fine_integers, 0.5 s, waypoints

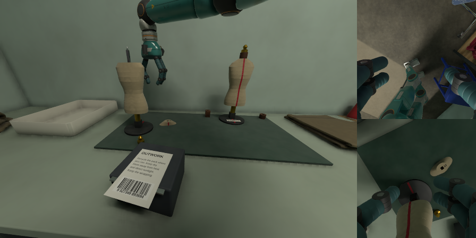R 594 -436 997, 1 -2 -100, -98 -22 0, 43, tips 0 -31 145, 12 29 146, -12 30 146. L 245 500 1061, -1 0 -100, 91 -42 -1, 73, tips 0 46 145, 12 -44 147, -12 -44 147. Base. Head -52 24. Camera 165 -73 1055, 57 -72 -40, -78 -62 0
59411,-43562,99710,24426,-19620,216,4307,0,-3059,14528,1152,2948,14630,-1152,2966,14629,24532,49982,106074,-26468,-16886,114,7307,0,4581,14544,1152,-4438,14660,-1151,-4432,14680,0,0,0,-8992,4148

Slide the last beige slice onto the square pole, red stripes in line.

54428,-44311,91595,18042,-25684,159,4289,0,-3077,14501,1152,2960,14624,-1151,2977,14623,24522,49984,106076,-26492,-16860,128,7273,0,4552,14543,1151,-4403,14659,-1151,-4467,14679,2,4,1,-8988,4148
